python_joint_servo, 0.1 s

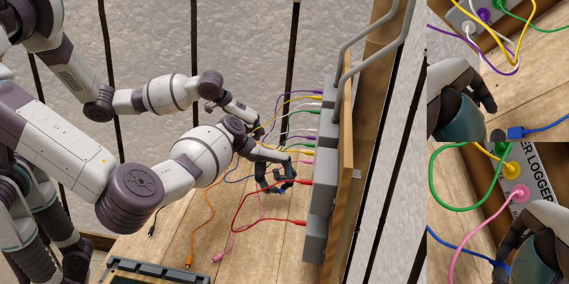R joints 63 21 -82 87 5 -76 51, 763 -5 62, 28 -42 -86, 94 29 16, 3, tips 23 40 133, 27 72 136, 9 56 78. L joints 18 26 -8 103 19 -69 6, 671 322 46, 8 9 -99, -99 10 -7, 14, tips 24 -34 133, 26 -83 135, 9 -54 93. Torso joints 569. Base. Camera 571 -1038 872, -1 85 -52, 100 2 0
right.servo_j([1.106, 0.366, -1.438, 1.525, 0.087, -1.333, 0.895])
right.gripper.move(0.003)
right.move_thumb(0.023, 0.040, 0.133)
right.move_index(0.027, 0.072, 0.136)
right.move_middle(0.009, 0.056, 0.078)
left.servo_j([0.314, 0.458, -0.140, 1.803, 0.328, -1.213, 0.113])
left.gripper.move(0.014)
left.move_thumb(0.024, -0.034, 0.133)
left.move_index(0.026, -0.083, 0.135)
left.move_middle(0.009, -0.054, 0.093)
torso.move(0.569)
base.move(0.000, 0.000, 0.000)

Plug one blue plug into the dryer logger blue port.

right.servo_j([1.157, 0.392, -1.419, 1.595, 0.157, -1.378, 0.854])
right.gripper.move(0.000)
right.move_thumb(0.026, 0.057, 0.124)
right.move_index(0.031, 0.055, 0.126)
left.servo_j([0.313, 0.458, -0.140, 1.802, 0.328, -1.212, 0.113])
left.move_index(0.026, -0.083, 0.136)
left.move_middle(0.009, -0.055, 0.092)
